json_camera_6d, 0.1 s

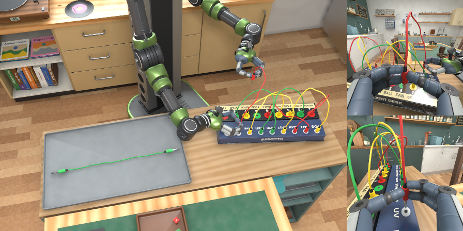R 279 35 1403, 99 15 8, -7 76 -65, 3, tips 0 -10 125, 12 10 131, -12 11 131. L 337 -163 1444, 21 85 -47, -98 21 -5, 5, tips 0 11 129, 12 -11 131, -12 -12 131. Base. Camera 1269, 0 -59 -81
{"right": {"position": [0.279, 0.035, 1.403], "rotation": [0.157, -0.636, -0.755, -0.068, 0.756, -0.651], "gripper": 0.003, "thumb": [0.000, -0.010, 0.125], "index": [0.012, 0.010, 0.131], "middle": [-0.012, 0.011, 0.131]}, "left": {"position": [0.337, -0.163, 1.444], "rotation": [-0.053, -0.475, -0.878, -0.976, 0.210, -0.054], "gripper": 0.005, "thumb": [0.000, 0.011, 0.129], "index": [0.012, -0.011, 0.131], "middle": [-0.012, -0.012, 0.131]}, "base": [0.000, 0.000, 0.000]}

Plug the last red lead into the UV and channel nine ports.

{"right": {"position": [0.281, 0.038, 1.407], "rotation": [0.161, -0.636, -0.755, -0.069, 0.756, -0.651], "gripper": 0.000, "thumb": [0.000, 0.007, 0.114], "index": [0.012, -0.007, 0.120], "middle": [-0.012, -0.006, 0.120]}, "left": {"position": [0.338, -0.163, 1.444], "rotation": [-0.054, -0.474, -0.879, -0.976, 0.212, -0.054], "gripper": 0.000, "thumb": [0.000, -0.003, 0.123], "index": [0.012, 0.008, 0.113], "middle": [-0.012, 0.007, 0.115]}, "base": [0.000, 0.000, 0.000]}
